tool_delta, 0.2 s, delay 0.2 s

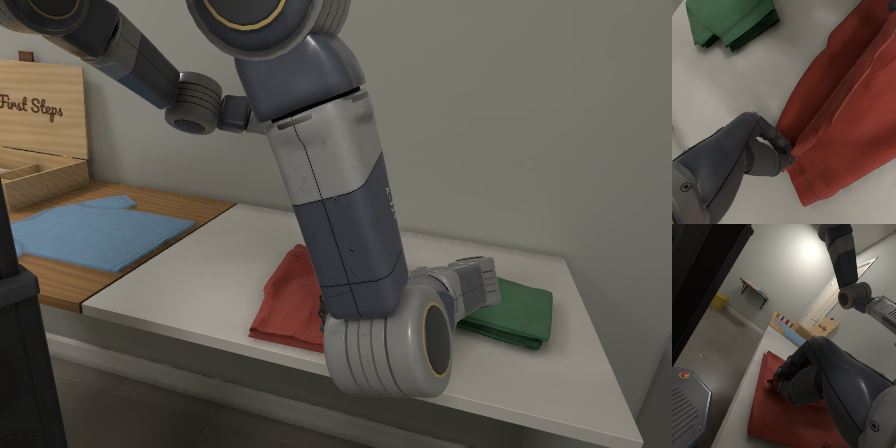R 16 419 615, -53 84 14, -81 -54 23, 0, tips 13 38 124, 22 48 125, 3 50 127, -13 47 121, -27 49 109. L 16 418 899, -52 84 14, -81 -54 23, 0, tips 17 -39 125, 22 -53 126, 8 -52 126, -13 -47 121, -27 -49 109. Base. Camera 462, 3 37 93, 100 -7 0

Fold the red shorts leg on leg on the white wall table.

R499490501499500500500t508537480i496479489m502487492r500499501l500500500 L500496501497500500500t503458477i497523489m497511494r500499501l500500500 B500500500
